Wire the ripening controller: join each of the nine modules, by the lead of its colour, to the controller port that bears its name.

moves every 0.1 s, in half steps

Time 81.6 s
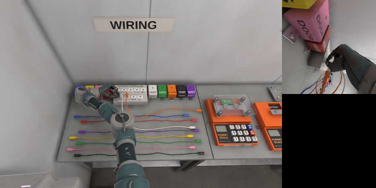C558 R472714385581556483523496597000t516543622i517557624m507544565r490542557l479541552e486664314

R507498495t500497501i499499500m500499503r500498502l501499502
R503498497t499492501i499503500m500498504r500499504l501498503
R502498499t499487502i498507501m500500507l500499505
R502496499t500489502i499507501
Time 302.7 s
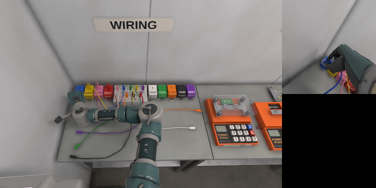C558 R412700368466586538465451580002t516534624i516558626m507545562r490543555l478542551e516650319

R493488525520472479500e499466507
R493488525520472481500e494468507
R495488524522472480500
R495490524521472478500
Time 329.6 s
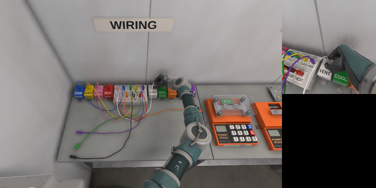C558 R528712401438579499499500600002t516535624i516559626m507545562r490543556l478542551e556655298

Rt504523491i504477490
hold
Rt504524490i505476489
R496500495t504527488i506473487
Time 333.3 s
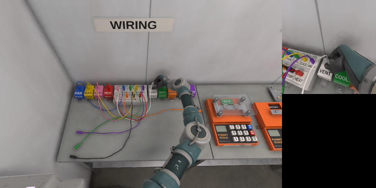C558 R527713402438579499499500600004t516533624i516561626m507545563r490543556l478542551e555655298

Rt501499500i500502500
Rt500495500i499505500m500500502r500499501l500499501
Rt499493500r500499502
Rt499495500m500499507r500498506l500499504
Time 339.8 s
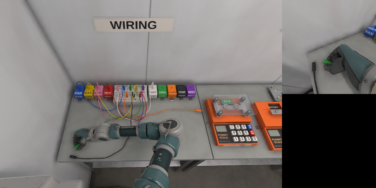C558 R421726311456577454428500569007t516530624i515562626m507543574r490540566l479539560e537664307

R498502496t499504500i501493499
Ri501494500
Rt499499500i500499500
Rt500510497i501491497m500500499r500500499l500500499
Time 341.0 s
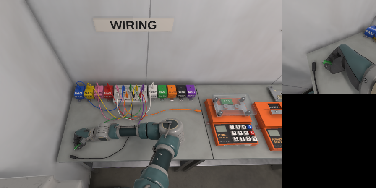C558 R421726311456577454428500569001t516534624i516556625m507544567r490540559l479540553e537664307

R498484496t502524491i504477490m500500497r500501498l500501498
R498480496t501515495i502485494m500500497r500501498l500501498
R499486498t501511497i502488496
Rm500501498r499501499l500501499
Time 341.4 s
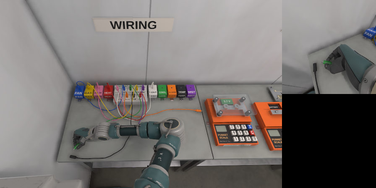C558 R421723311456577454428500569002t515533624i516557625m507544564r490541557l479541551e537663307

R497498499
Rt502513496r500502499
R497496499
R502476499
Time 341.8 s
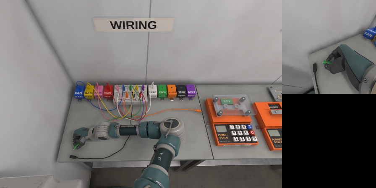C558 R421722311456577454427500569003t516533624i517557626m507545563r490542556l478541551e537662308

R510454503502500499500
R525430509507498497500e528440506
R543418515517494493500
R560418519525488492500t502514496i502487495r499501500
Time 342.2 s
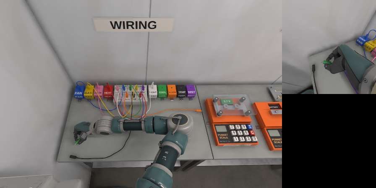C558 R428708314460582459426497567003t516533624i517557626m507545563r490543556l478541551e543652308

R570428519529486490500t502517494i502484493
R577436520530486490500t503520493i503482492
R582444520532484489500t503522491i503479490
R587452523532484489500t503525490i502477489
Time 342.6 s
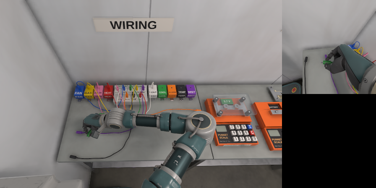C558 R445695320470592476418488557002t515534624i520556625m507545563r490543556l478541551e556637301

R590458524532484489500t505527489i501474487
R592464525533486491500t505523491i501477489
R593470527531486492500t505515495i501486494l500501500
R595474530530486490500t504512496i501490496
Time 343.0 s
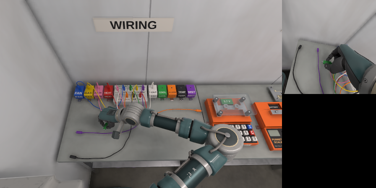C558 R466688326477597495412482545002t516533624i517556625m507545563r490543556l478542551e570631287

R594478533532484489500i501489496
R594484535532484489500e538496430
R596490539532486489500e532496435
R593494542532486489500
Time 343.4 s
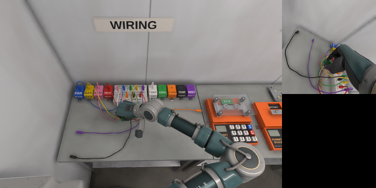C558 R487685335484597515407480531002t518534624i516557626m507545563r490543556l478542551e578630273

R592500545532486489500t500511497
R591502549530484490500
R589508554530486490500
R586512558532486489500
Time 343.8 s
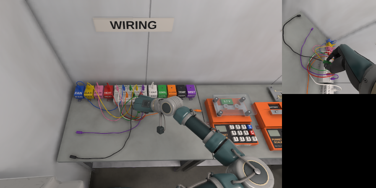C558 R506686346488593535403481517003t517533624i516557625m507545563r490543556l478542551e582633264

R581516562533486491500
R579518567531486492500
R575524571530486490500
R568528576530486490500e490514528
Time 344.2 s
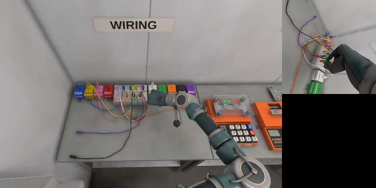C558 R523690362489584553401485503003t517533624i516557625m507545563r490543556l478542551e582636264

R563532580530488490500e485518537
R556534585529488490500e477528550
R550538585529488490500t501513496i502486495e472538553
R543540588527488491500e461550563
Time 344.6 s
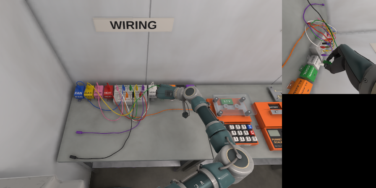C558 R536698381488572568401492492003t517533624i516557625m507545563r490543556l478542551e577642274

R536542587525490492500e451564565
R523542577519492494500t501516494i503484493e443570562
R515536563514496497500t501519494i503481492e443560556
R506528545507498497500t501521492i504479490e448542547
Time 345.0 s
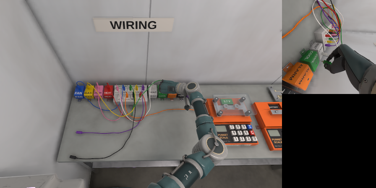C558 R541706397486564576401496485002t517533624i516556625m507545563r490543556l478542551e566654286

R501520530t500514496i502486495e457530537
R499510513t500511497i502489496
hold
Rt501512496
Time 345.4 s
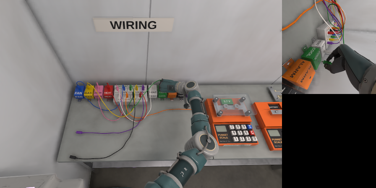C558 R541708400487564576401497485003t516533624i516557625m507545563r490543556l478542551e561658291

hold
hold
hold
R497496499
R497494499
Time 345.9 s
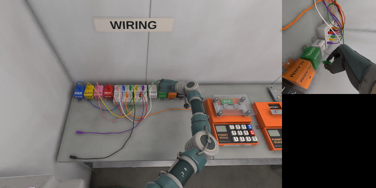C558 R541708400487564576401497485003t516533624i516557625m507545563r490543556l478542551e561658291

hold
hold
hold
R498502496501502497500
R498508496
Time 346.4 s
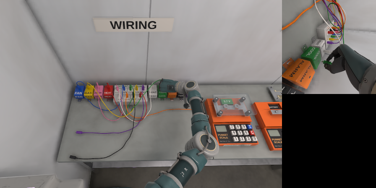C558 R541708400488563576401498486003t516533624i516557625m507545563r490543556l478542551e562658291

R498510494501500497500
R498508496501500497500
R498508496
R498510496
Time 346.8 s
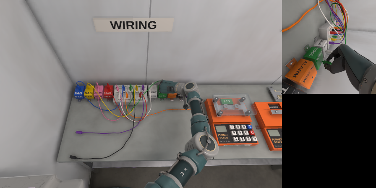C558 R541710400489563577401500486003t516533624i516557625m507545563r490543556l478542551e561659290

R497510497
R497508497
hold
Rt502513496i502486495
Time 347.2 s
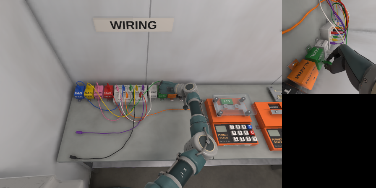C558 R541711400489563577401499486002t515533624i516557625m507545563r490543556l478542551e561660291

R499502498t503516495i503484493
Rt503519494i504481492
Rt503521492i504479490
Rt503523491i502476488
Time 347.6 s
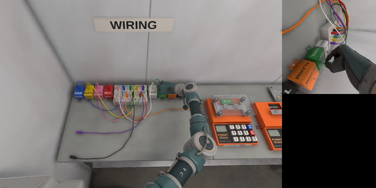C558 R541712400489563577401499486000t515541622i520549623m507545563r490543556l478542551e561660291

Rt502517492i500483491
Rt503517493
hold
R497498497t505520491i504481490
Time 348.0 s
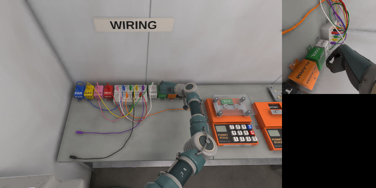C558 R541712400489563577401499486000t513541622i517549623m507545563r490543556l478542551e561660291

Rt502497502i499506503m499499512r500497510l501497509
Rt502499502i499504503
Ri500502502
R499488492t501502501i500498501
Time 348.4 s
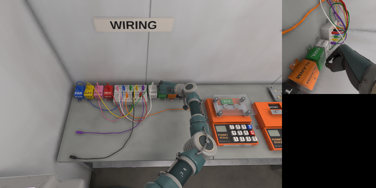C558 R541712400489563577401499486000t514539624i517553626m506544574r490540566l479539560e561660291

R499476483t501503501
R500478485t502508498i502490497m500500499l500500499
Rt502518493i503481492m500500497r500500497l501500497
Rt501508497i501492497
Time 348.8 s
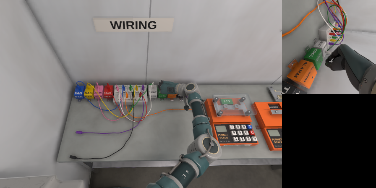C558 R541709398489563577401499486000t514541624i519550625m506544572r490540564l479539558e563659288

Rt501504499i500497499m500500497r500500497l501500497
Rt501504499m500500497r500500497l500500498
R499490492t501502498i500498499r500500498
R500476485t501494500i499506501m500500501r500500501l500500501
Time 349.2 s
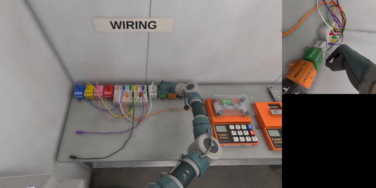C558 R541708397489563577401500486000t514540624i517552626m506544569r490540561l479539556e564658288

R498458475496504500500t501486500i498516501m500500504r500501503l500500503
R493444466487508501500t500484500i498518500m500500505r500500504
R487438464478514500500m500500502r500500502
R485444463475516502500m500500501r500500502l500500501
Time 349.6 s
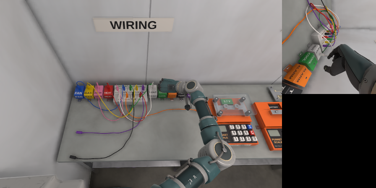C558 R540697391494571570400498494017t514524624i516569626m506544574r490540565l478539559e570652282

R482450466475516502500
R483456470475514502500
R486462477477512501500l501500501e506468498
R492470486483510501500t500501501e502476504
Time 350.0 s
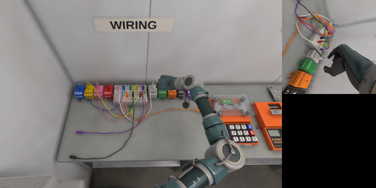C558 R538690385500582557400497504019t514523624i515570626m506544574r490540566l479539560e574644280

R494478492489506500500e499486507
Rt501501500e498496505
hold
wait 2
Rt500499500i500502500m500500501
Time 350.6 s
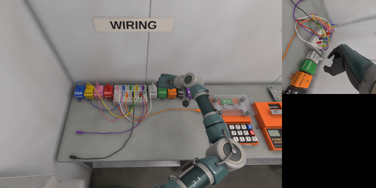C558 R538688384501584555400497506018t515524624i515570626m506544574r490540566l479539560e574642280

Rt500491502i501511502m500501512
Rt500479502i502522502m499509532
Rt500470500i505528499m498538546
Rt500473497i506523496m501559536
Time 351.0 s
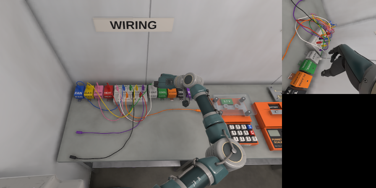C558 R538688384501584555400497506067t515499626i519597627m505566618r490540566l479539560e574642280

Ri506513496m501547517
Rm502528502
Ri502503499
hold
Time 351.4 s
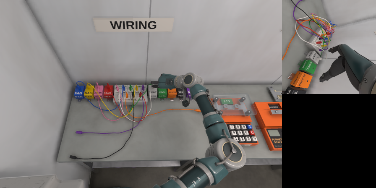C558 R538688384501584555400497506096t515488623i524603625m506606626r490540566l479539560e574642280

R492490497500502500500t500505501i500496500m500494499
R483478496496504500500t500510501i500490500m500488500
R465474493489508500500t500513501i500491500m500488500
R440480490481512501500t500513500i500495498m500488500
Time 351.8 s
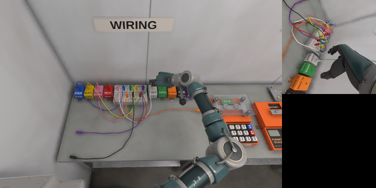C558 R533684384503587550401497510078t515500624i523592626m506594625r490540566l479539560e573641281

R424490488477516501500t500512500i500493499m500488500
R421498487475516502500t500512500i500489500m500488500
R428508488477516501500t500513500i500488500m500488500e479484532
R441516494478514500500t500511500i500488500m500488500e475492534
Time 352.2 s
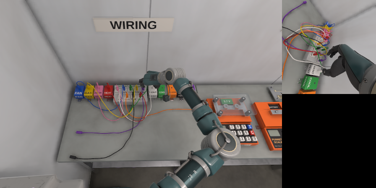C558 R518686381507594534403499522049t515515624i523580625m506578625r490540566l479539560e569638287

R458522498483510501500t500509500i500488500m500488500e477502529
R477526501489506500500t500509500i500488500m500488500e482508520
R492518501t500509500i500488500m500489500e491508510
R498508501500502500500t500510500i500494500m500494500e498504501
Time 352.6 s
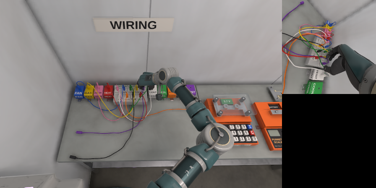C558 R514690382508596527403501526023t515527625i523565626m506563626r490540566l479539560e566638291

Rt500504500i500495500m500496500
Rt500504500
Rt501508497i500494498m500495498r500500499l500500499
Rt500503499i500498499m500498499
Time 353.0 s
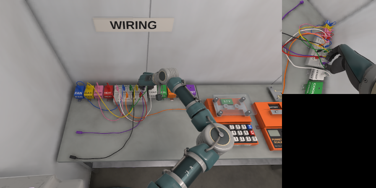C558 R514690382508596527404500526010t516535623i523559625m506559624r490540566l479539559e566638291

Rt500500501i500501500m500501500r500499500l500499500
Rt499497501r500500501l500500501
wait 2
R501516502
R503532507
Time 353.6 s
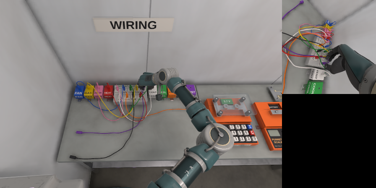C558 R514691382508596527404500526014t515532624i523561625m506561625r490540567l479539560e566639291

R502544510
R500542511
R501534508500500500500
R500522504
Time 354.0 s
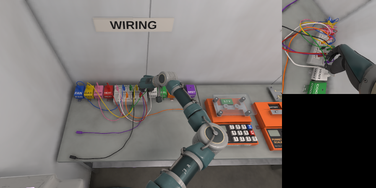C558 R515700385508596527404500526014t515532624i523561625m506561625r490540567l479539560e564643293

R499512503
R500504500500500500500
hold
R498498496
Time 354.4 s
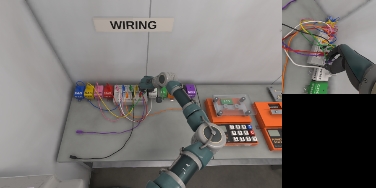C558 R515702385507596526403500526014t515532624i523561625m506561625r490540567l479539560e563644294

hold
hold
Rt500504500i500497500m500496500
Ri500496500
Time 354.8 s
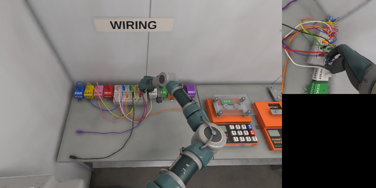C558 R515702385507596526404500526010t515534624i523560625m506559625r490540567l479539560e563644294

Rt500504500i500496500m500495500
Rt500504500i500496500m500495500
Ri500496500m500495500
Rt500503500i500495500m500495500
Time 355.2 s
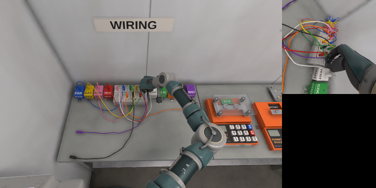C558 R515702385507596526404500526001t515538624i524555625m507553625r490540567l479539560e563644294

Rt500504500i500495500m500495500
Ri500495500m500494500
Rt500506500i500494499
Rm499497499
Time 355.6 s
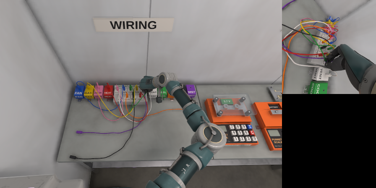C558 R515702385507596526404500526000t515538626i525551626m507550627r490540567l479539560e563644294

Rt500510497i498495498m499495497r500500499l500500499
Rt501515495i497492497m499492496r500500497l500500497
Rt501518493i497490496m499491495l501500497
Rr500500497
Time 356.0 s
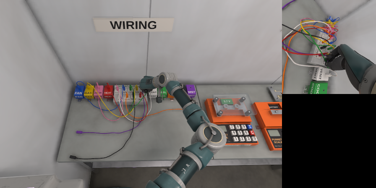C558 R515702385507596526404500526000t516541625i525551626m506546625r490540564l479539557e563644294

Rr500500497l501501497
Rr500500497
Rr500500497l500500498
Rr500500497l500500498
Rl500500498
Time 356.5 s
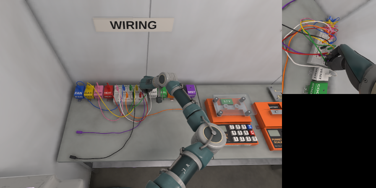C558 R515702385507596526404500526000t517541625i525550626m506545624r490540559l479540554e563644294

R497492499r500501497l500501498
R498474505l500501498
R497454510
R497442510r500501499l500501499e494474511
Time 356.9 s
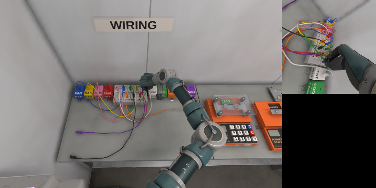C558 R515696387507596526404500526000t517541625i525550626m506545624r490541557l478541551e563642294

R497438510
R499436507r500501499
R502438504r499501499
R502436499
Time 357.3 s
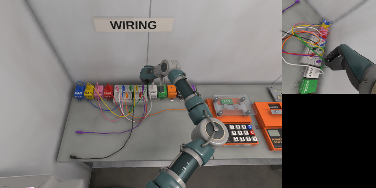C558 R516683388507596527404500526000t517541625i525550626m506545624r490542556l478542551e562637296

R503436497
R503436492r500501500
R504438488
R501440482e507474491
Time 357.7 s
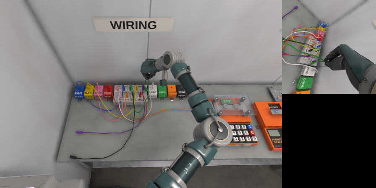C558 R517670387507596527404500526000t517541625i525550626m506545624r490543556l478542551e563632295

R502450478e508474493
R502460478
R501474480
hold
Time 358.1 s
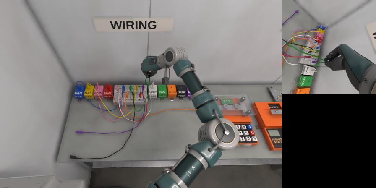C558 R517663383507596527404500526000t517541625i525550626m506545624r490543556l478542551e565628293

hold
hold
hold
hold
